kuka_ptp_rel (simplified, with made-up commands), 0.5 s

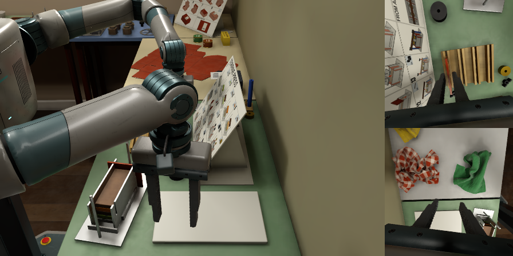R joints 110 54 -100 91 -78 95 -46, 626 -397 247, 0 0 -100, -99 13 0, 60. L joints 99 41 -107 112 92 -78 -15, 561 201 92, 0 0 -100, -100 -9 0, 20. Torso joints 724. Base. Camera 694 -874 758, -6 84 -54, 100 6 -1

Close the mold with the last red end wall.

R: PTP_REL {A1 -0.02, A2 -0.04, A3 0.00, A4 -0.07, A5 0.00, A6 0.00, A7 -0.03}
L: PTP_REL {A1 -0.04, A2 -0.04, A3 0.00, A4 -0.14, A5 0.06, A6 -0.07, A7 -0.12}
L: GRIP(0.0)
